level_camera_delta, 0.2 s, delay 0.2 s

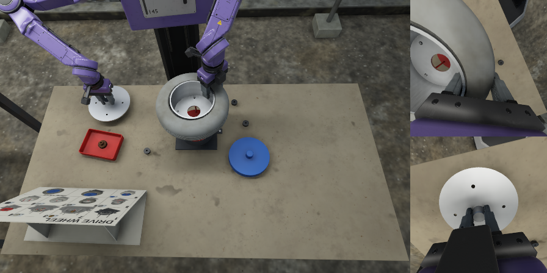R -445 902 591, 0 100 0, 100 0 -2, 27. L 2 750 532, 0 100 0, 72 0 69, 56. Base. Camera 957, -3 91 42, 100 3 0

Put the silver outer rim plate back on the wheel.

R504491500500500500473 L499499501497500503460 B500500500
